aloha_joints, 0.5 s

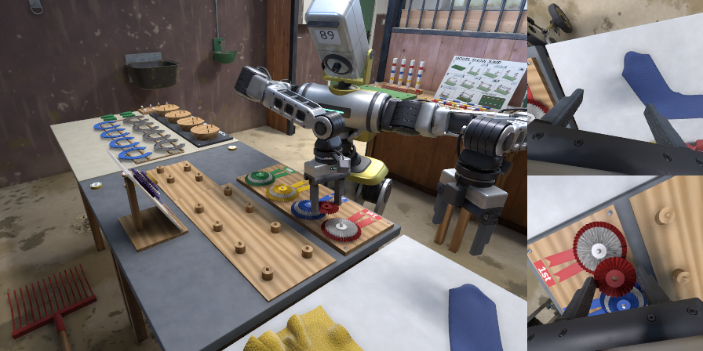R joints 111 -7 -105 80 -68 71 19, 394 134 82, 5 10 -99, 89 -45 0, 63. L joints 120 75 -109 95 -82 99 -21, 412 429 131, 1 0 -100, 65 76 1, 95. Torso joints 312. Base. Camera 1080 432 537, -72 -53 -45, -59 81 0
[2.098, 1.305, -1.902, 1.656, -1.427, 1.734, -0.366, 0.86, 1.934, -0.129, -1.832, 1.395, -1.190, 1.242, 0.338, 0.57, 0.312, 0.000, 0.000, 0.000]

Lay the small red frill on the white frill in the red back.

[2.098, 1.306, -1.902, 1.655, -1.426, 1.733, -0.367, 0.86, 1.888, -0.284, -1.833, 1.216, -1.195, 1.251, 0.324, 0.56, 0.312, 0.000, 0.000, 0.000]
